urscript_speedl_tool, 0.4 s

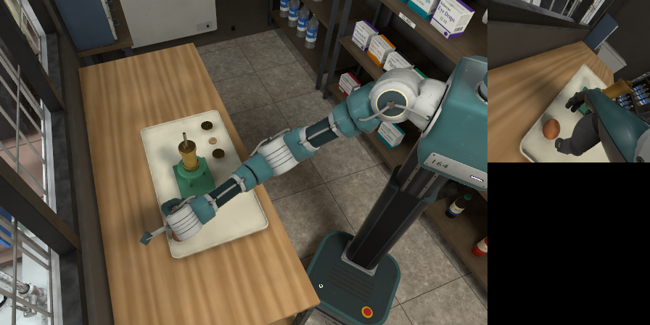R -223 969 476, -1 100 3, -49 -3 87, 61, tips 15 9 124, 24 85 125, 6 85 125, -10 40 66, -21 39 60. Base. Camera 1861, -1 81 59, 100 1 0

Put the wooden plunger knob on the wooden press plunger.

speedl(in_tool([0.005, -0.008, 0.039, 0.00, 0.00, 0.00]), a=5)
rq_move(92)
set_thumb([0.000, 0.000, 0.000])
set_index([0.000, 0.000, 0.000])
set_middle([0.000, 0.000, 0.000])
set_ring([0.000, 0.000, 0.000])
set_little([0.000, 0.000, 0.000])
set_base([0.000, 0.000, 0.000])
